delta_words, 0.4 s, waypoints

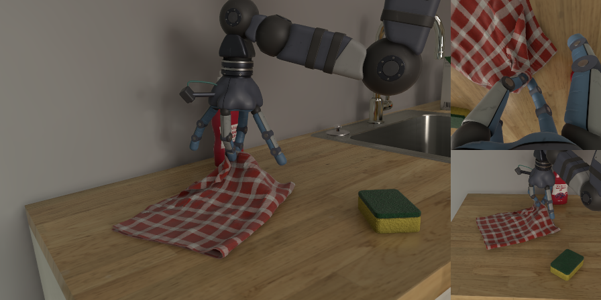R 3 201 728, -10 99 3, 45 2 89, 0, tips 0 -4 148, 90 0 145, 1 10 151, -99 0 141. Base. Camera 276, -2 26 97, 100 7 0

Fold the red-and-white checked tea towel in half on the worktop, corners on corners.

R right 4 up 6 near 18 tipaway 1 ccw 3 tipleft 1 open 1t500513493i500500500m499479489r499500499 B500500500
